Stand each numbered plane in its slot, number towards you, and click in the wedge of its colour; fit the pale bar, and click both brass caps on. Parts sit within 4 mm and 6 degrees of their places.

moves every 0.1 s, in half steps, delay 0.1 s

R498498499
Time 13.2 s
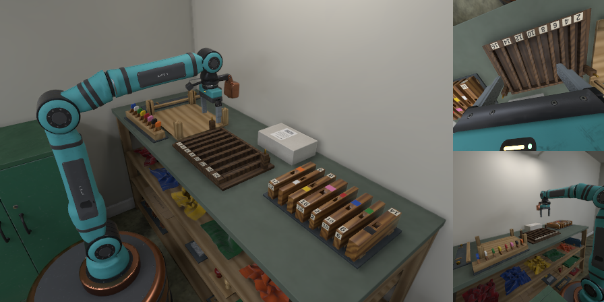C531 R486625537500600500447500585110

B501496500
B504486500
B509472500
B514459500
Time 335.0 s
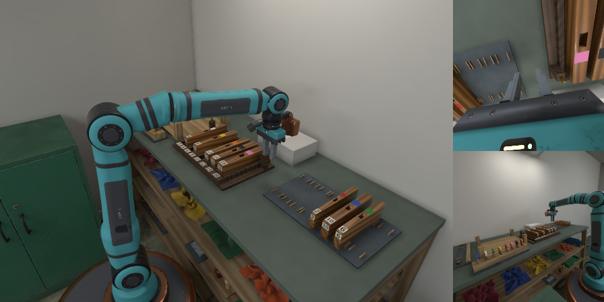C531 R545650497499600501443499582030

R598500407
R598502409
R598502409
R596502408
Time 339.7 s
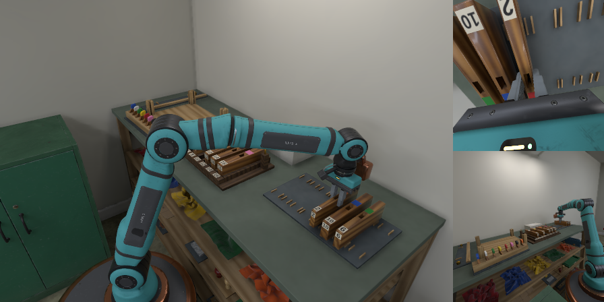C531 R597668450500600500442500582019

R475388524
R455400550
R431424575
R416444590
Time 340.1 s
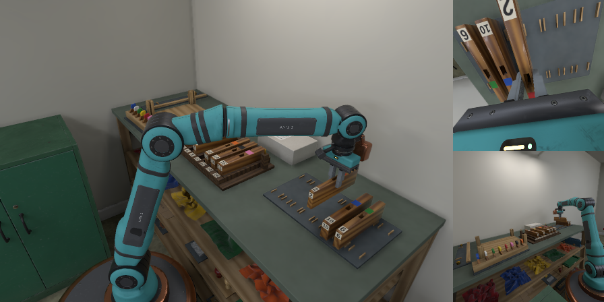C531 R592649455501600500442500582019

R408462600
R406470603500500500500
R406478603
R404482603
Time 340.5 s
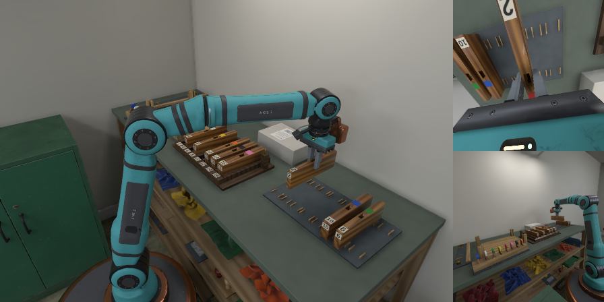C531 R576642472501600500442501582019

R403486604
R403486604
R403486604
R403486604
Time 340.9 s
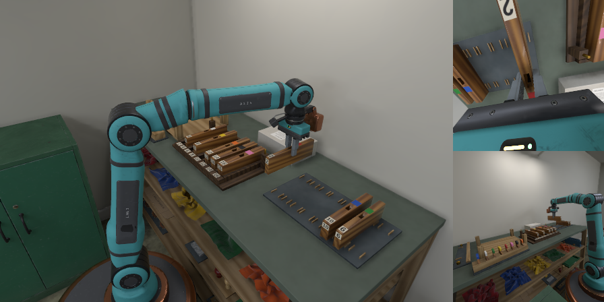C531 R560640491501600500442501582019

R403486604
R405486605
R405486605
R405486605
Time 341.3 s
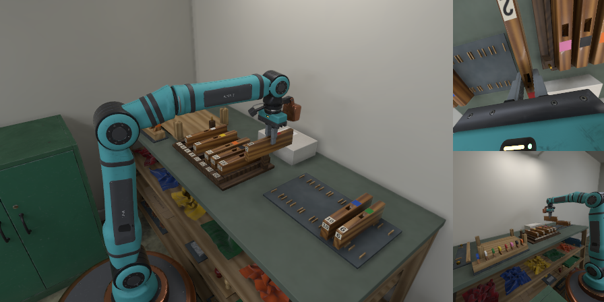C531 R543638509501600500442501582019

R403486604
R404486603
R404486603
R406488603
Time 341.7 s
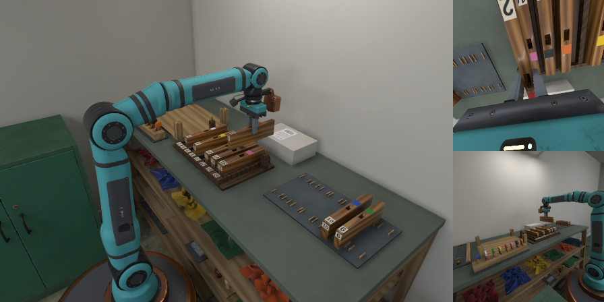C531 R526636528501600500442501582019

R405488605
R405488605
R405488605
R406488603
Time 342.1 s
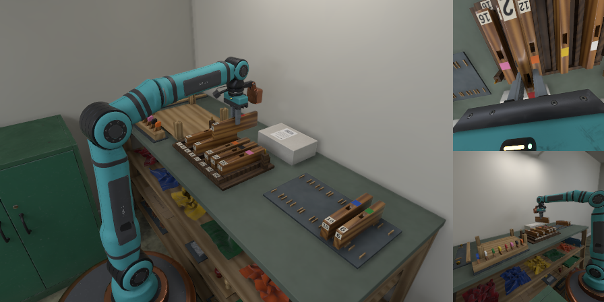C531 R510635546501600500442501582019

R406486603
R406486603
R406488603
R406494603
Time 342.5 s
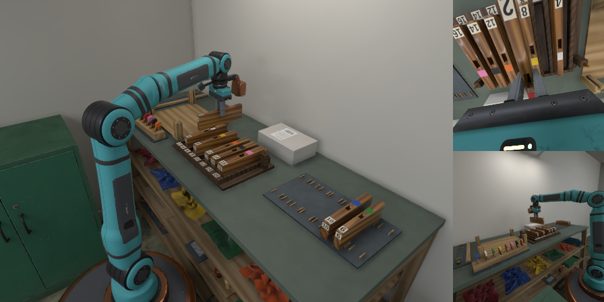C531 R493633564501600500442501582019

R409508602
R413528598
R426558582
R443584563
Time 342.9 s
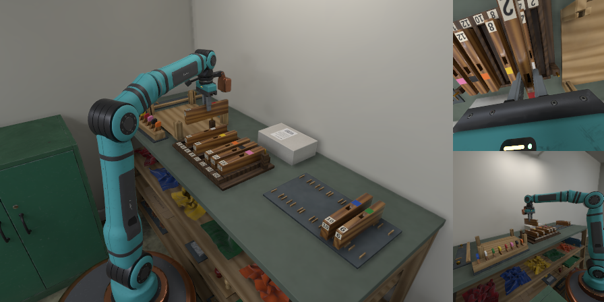C531 R477636582501600500442501582019

R466584538
R484566517
R495536502
R499514497
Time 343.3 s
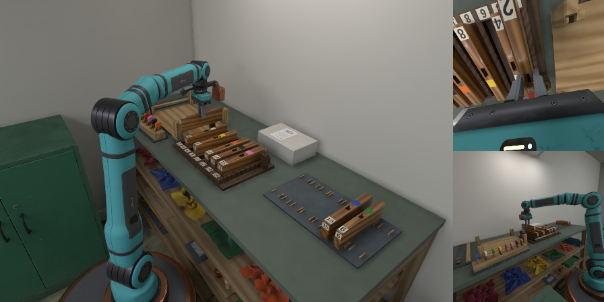C531 R471649589501600500442500582019

hold
hold
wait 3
R502496494
hold
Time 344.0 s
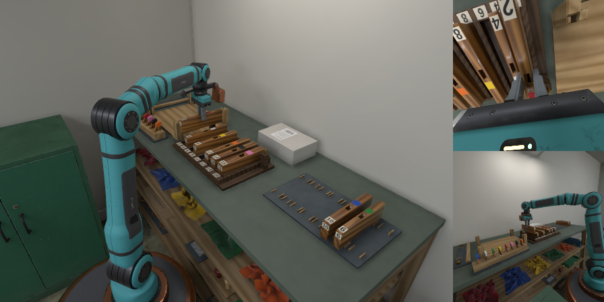C531 R471651589501600500442500582019

hold
hold
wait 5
R499506497
R499520497
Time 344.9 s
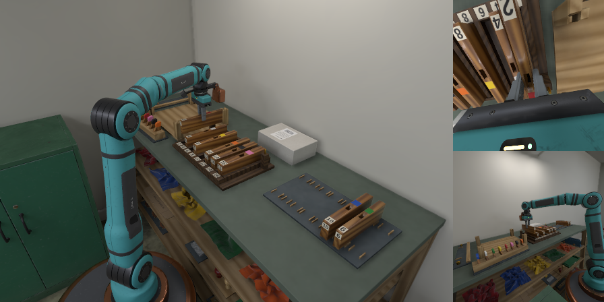C531 R472651589501600500442500582019

R499540497500498500500
R499554497
R499558497
R500552496
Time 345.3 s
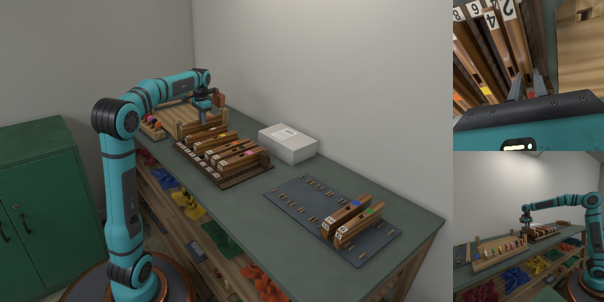C531 R471659589500600500442500581019

R500544496
R500536496
R499528497
R499516497
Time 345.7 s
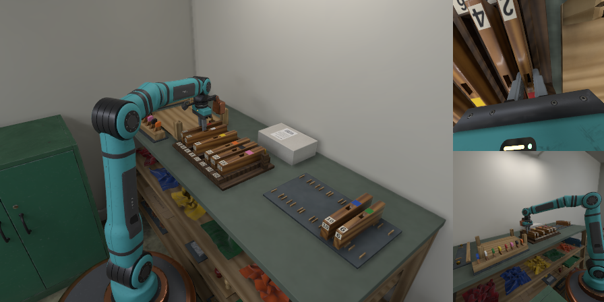C531 R472667588500600500442500581019

R499506497
R499500497
hold
hold
R499498497500500500510
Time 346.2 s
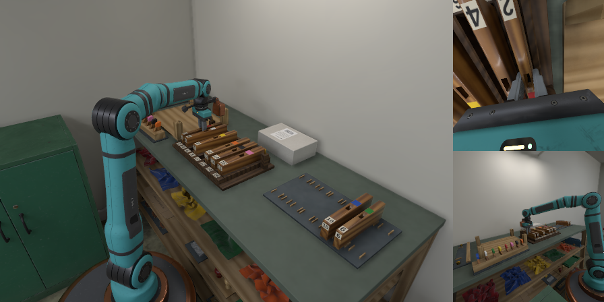C531 R471669589501600500442500581019

R501498498500500500507
hold
hold
R499488497
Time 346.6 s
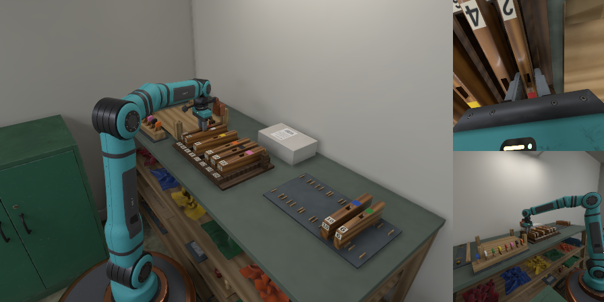C531 R472669589501600500442500581026

R499472497
R499448497
R500428496
R512420481
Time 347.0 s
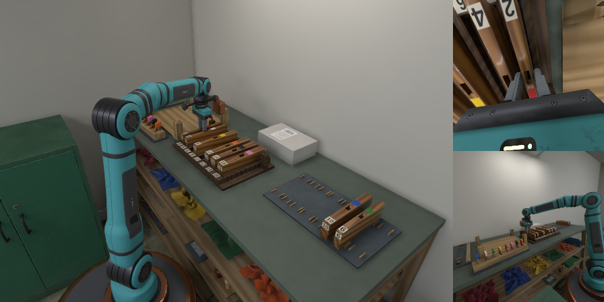C531 R472666589501600500442500581026

R533428458
R558444431
R574460412
R585470402500500500513
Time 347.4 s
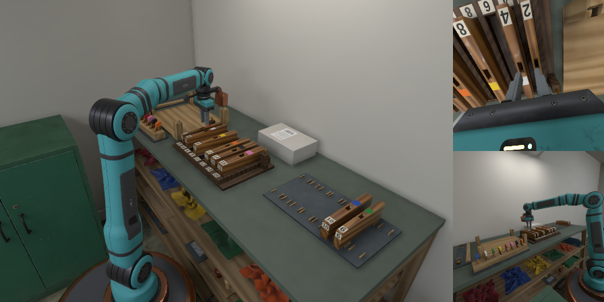C531 R476653583501600500442500581026

R589478399
R588482396
R587488398
R588490396
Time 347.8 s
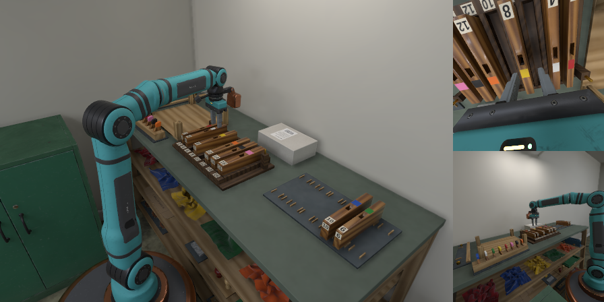C531 R492649566500600500442500581039

R590490397
R590492397
R590494397
R590496397
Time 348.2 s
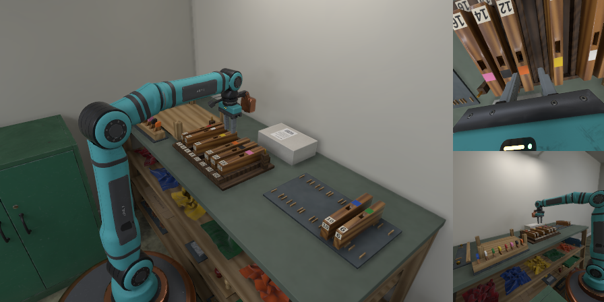C531 R508648548500600500442500581039

R588496396
R587496398
R587494398
R590494397
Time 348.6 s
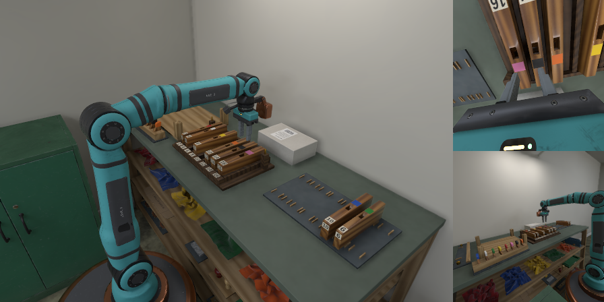C531 R523647530500600500442500581039

R590496397
R590496397
R589496399
R589496399
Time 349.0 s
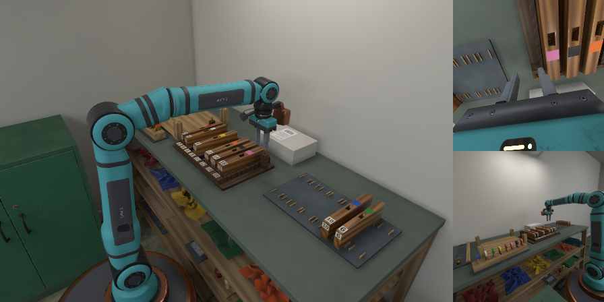C531 R539647512500600501442500581039

R589496399
R589496399
R589494399
R589496399498502499500
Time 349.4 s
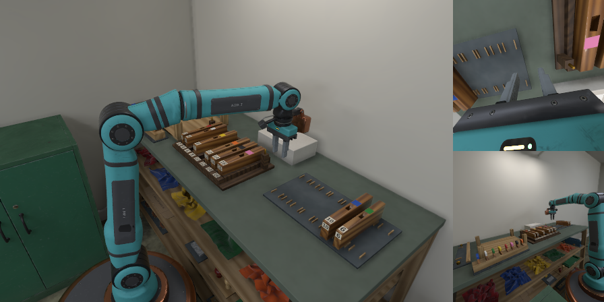C531 R555646495500600501442500581039

R589496399
R589498399
R587500398
R587502398
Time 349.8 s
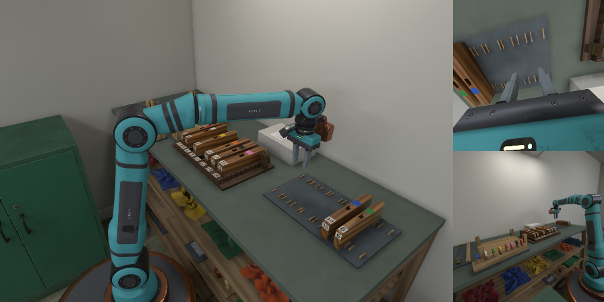C531 R571645477500600500443500582039

R586504400
R588506401
R587512402
R585520403
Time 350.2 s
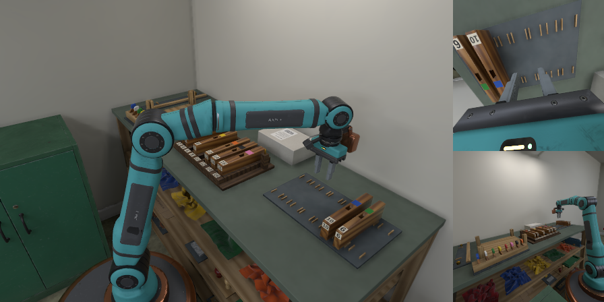C531 R587646459500600500442500582039

R579532407
R563538425
R541542450
R519532476
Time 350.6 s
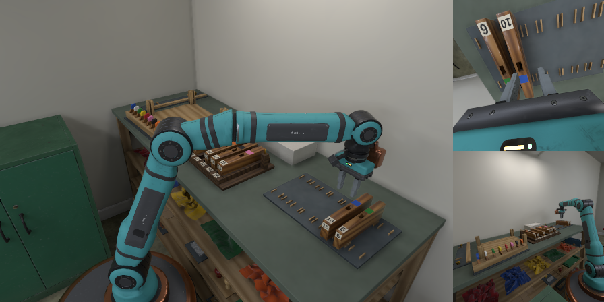C531 R600651444500600500443500582039

R506516492
R500504500500500500500
hold
hold
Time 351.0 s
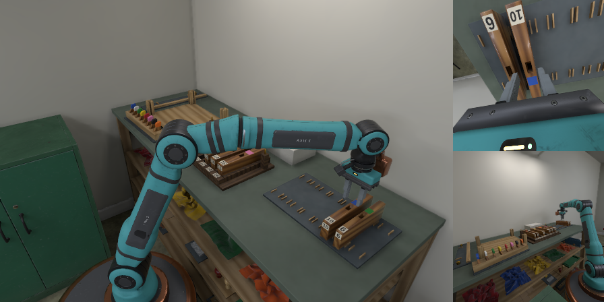C531 R604656439500600500443500582039

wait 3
R495496502
hold
R495496502
hold
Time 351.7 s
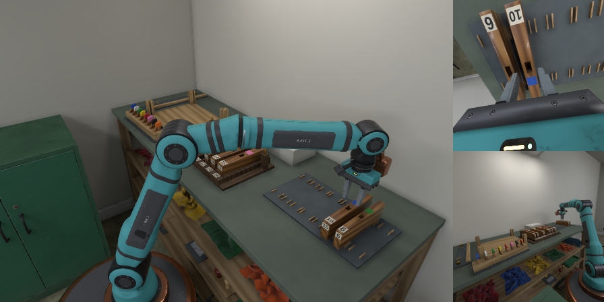C531 R604656439500600500443500582039

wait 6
R497518501
R496542500
R496558500
R497558501
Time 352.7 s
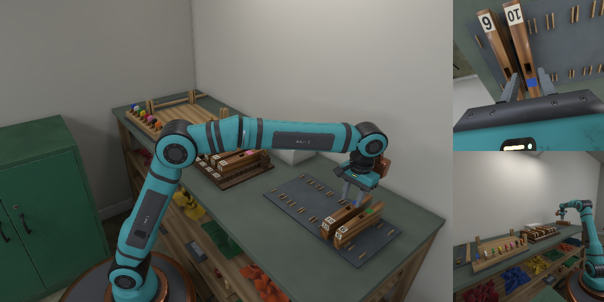C531 R604659440500600500443500582039

R497546501
R497536501
R496520500
hold
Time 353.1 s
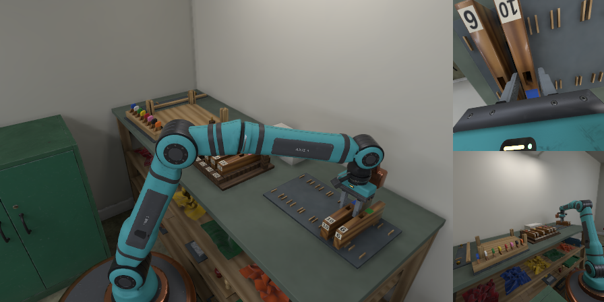C531 R604669440500600500443500582039

hold
R498498499500498500461
hold
hold
